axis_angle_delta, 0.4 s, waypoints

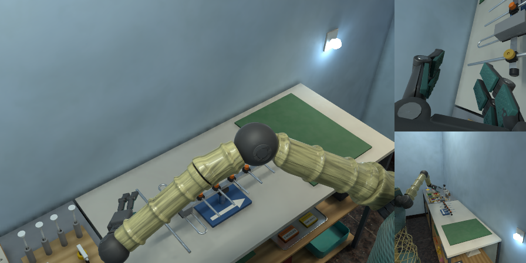R 886 -276 1069, -12 -93 -34, -26 36 -89, 60. Base. Camera 696 672 2231, -1 -75 -67, -100 2 0

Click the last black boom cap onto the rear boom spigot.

done
